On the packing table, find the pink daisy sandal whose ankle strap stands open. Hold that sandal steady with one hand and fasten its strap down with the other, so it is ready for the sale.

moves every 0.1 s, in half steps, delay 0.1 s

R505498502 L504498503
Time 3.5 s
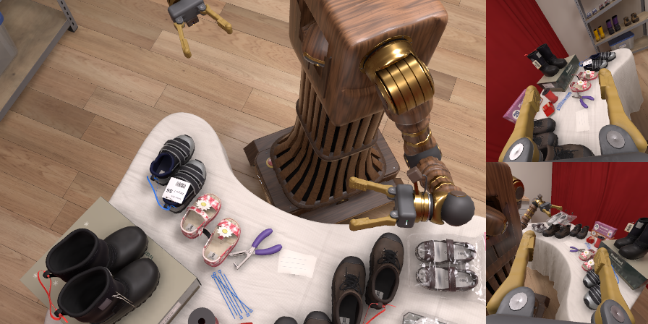C566 R469745437550507414414512451100e474691535 L545762341401507510512530595100e608809390

Re481526493
Re477546513
Re475566532
Re473578537
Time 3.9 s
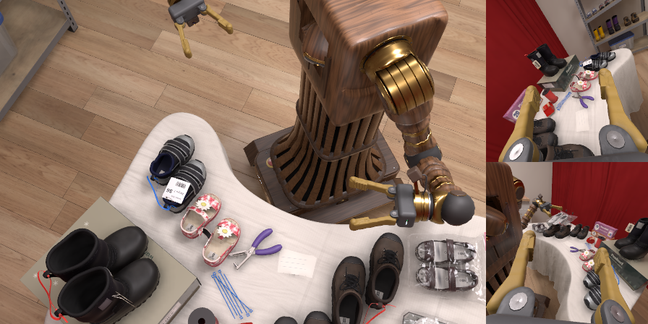C566 R470746437550507414414512451100e474693537 L545762341401507510512530595100e608809390

Re476578533
Re478578528
R503500496501502502473e478568515 L499502498500500500460
R503504483503506501500e478548495 L490502498501500497460
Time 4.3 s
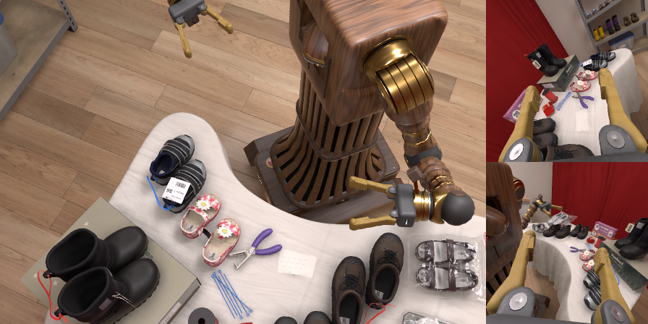C566 R469746437550507414414512451100e472704546 L545762341401507510512530595100e608809390

R508510456505512502500 L473506495503500492460
R514522422511520504500 L451510490504498485460
R518530394513528505500 L432516488506498480460
R520538380516534506500 L421518487506498475460e484492428
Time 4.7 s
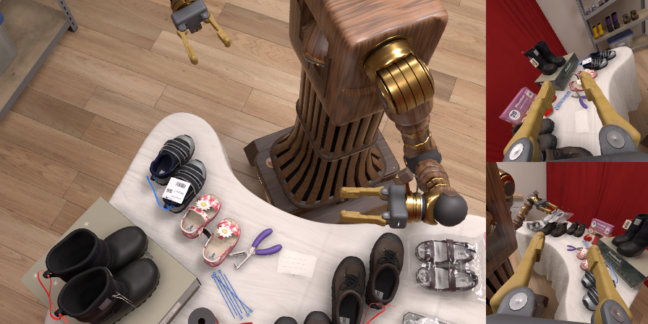C566 R470748430544510411411512457073e470709546 L540763340401512510513528595040e608809388

R520542375516536506500 L416520487508498474468e483490422
R522548374516536506500 L416522487508498474500e478486417
R524552373518536505500 L416524487508498474500e470484414
R525558375518536505500e456648397 L416526487508498474500e466482414
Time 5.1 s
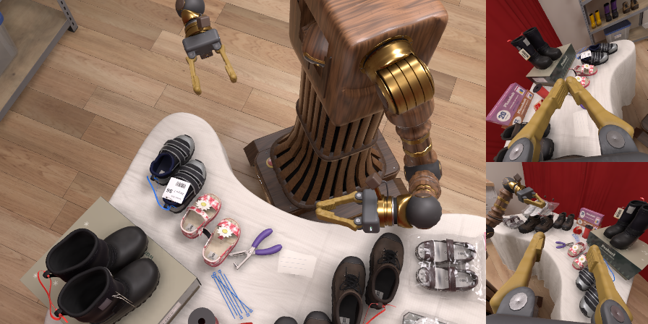C566 R473754409526519406404512476073e464715535 L526766337404525511516522596000e606808379

R522560379518536505500e470662386 L416526487508498474500
R519562382516538506500e487652374 L418528486508496474500
R518564383516538506500e502630364 L418530486508496474500
R519568387516538506500 L420534485508496474500
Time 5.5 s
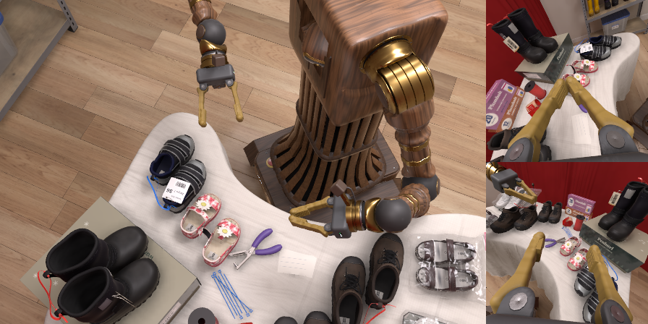C566 R475764390507530405401510495073e458739519 L512771335408539511518515597000e602805367

R520574389516536506500 L421536487508498474500
R520578393516536506500 L424538485508498474500e420482438
R520582398516536506500 L426540484506498475500e350512487
R520588402517536508500 L427544486506496475500e293528534
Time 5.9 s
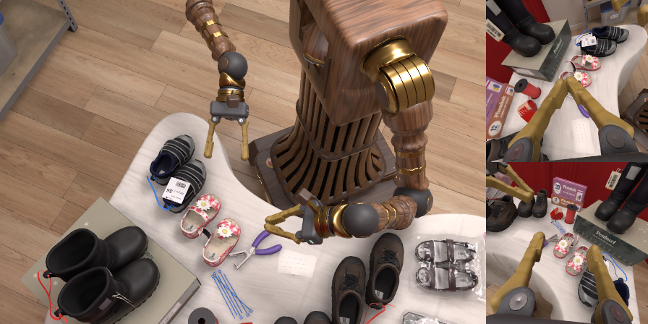C566 R477776372488538408402507516073e461755498 L499777333415551512519508598000e595802357

R517588410516534506500 L429542490507498477500e274524561
R515582424514530507500 L437540497508500479500e308504558
R515568442512524506500 L451532499507500481500e359488543
R512552461509516505500 L467524500504500485500e408486526
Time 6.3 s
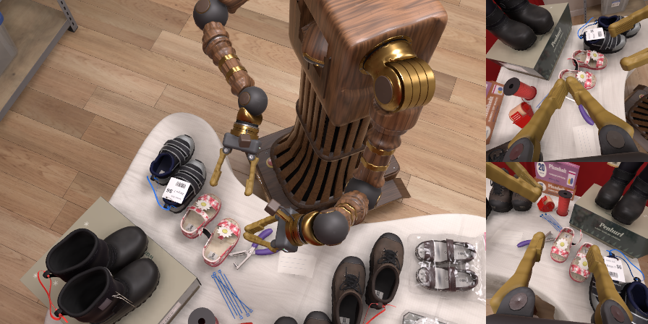C566 R479789358471545415406503534073e471764478 L488784330421560513519503598000e566806364

R509534476506510504500 L480514500e442486514
R506518488504506503500 L492508502
hold
R506502499
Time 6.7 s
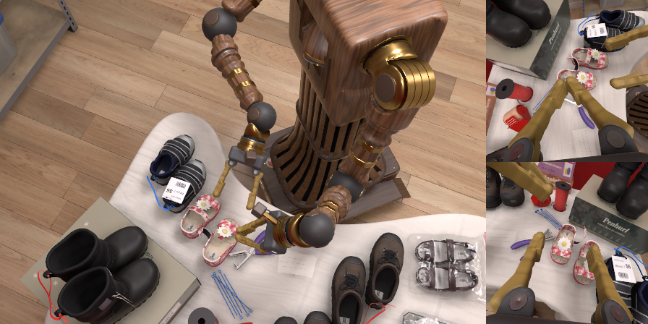C566 R480795354465547419408500540073e476767470 L484787330425564514519500598000e555805368

hold
hold
hold
hold
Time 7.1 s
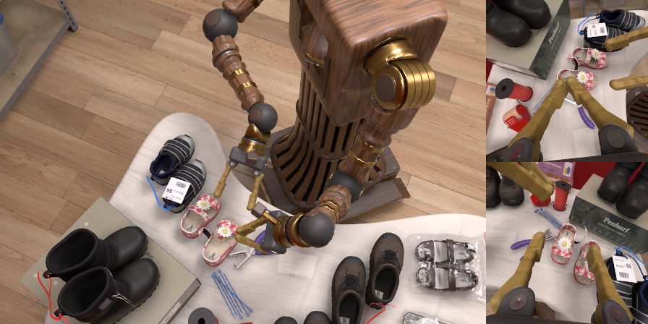C566 R480795354465547419408500540073e477767470 L484787331425564514518500598000e555805369

R505498502 L504496500
hold
hold
L504496500
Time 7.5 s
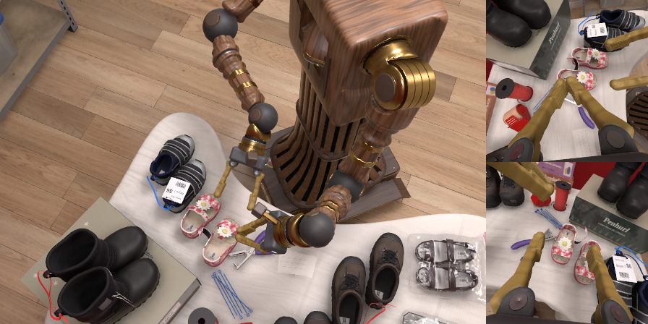C566 R480795354465547419408500540073e477767470 L484787330425564514518500598000e555805368

R504498503
hold
hold
R504502503 L503500501
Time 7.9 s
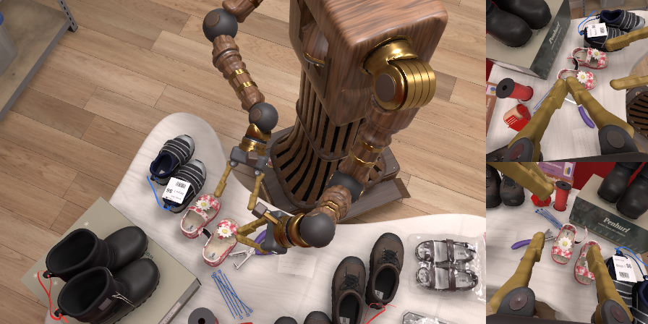C566 R480795354465547419408500540073e477767470 L484787330425564514518500598000e555805368

R504514503e498512501 L503512501e488510494
R504532503e500532500 L503530501e488528494
R503550501e500548500 L504550503e489544496
R503558501e500556500 L503558501e492552497
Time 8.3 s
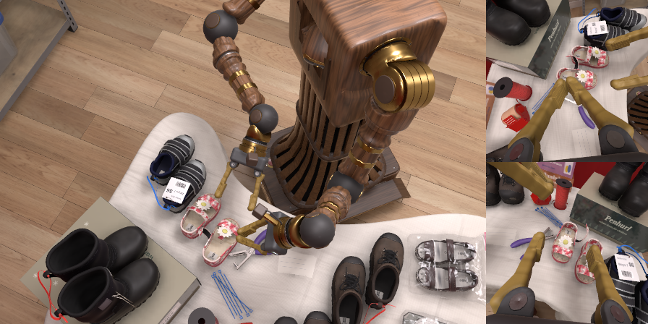C566 R481798354465547419408500540073e477769470 L485789330425564514518501598000e555806368

R503556501e500556500 L503556501e491552495
R503546501e497546499 L503544501e488544493
R503526501e497528499
hold
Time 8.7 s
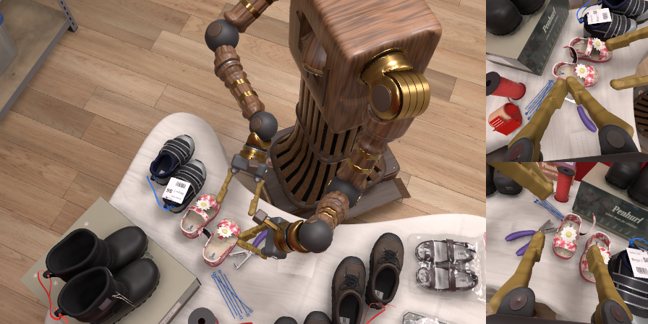C566 R480806354465547419408500540073e477778470 L485798330425564514518500598000e555815369

hold
hold
L503500501
hold
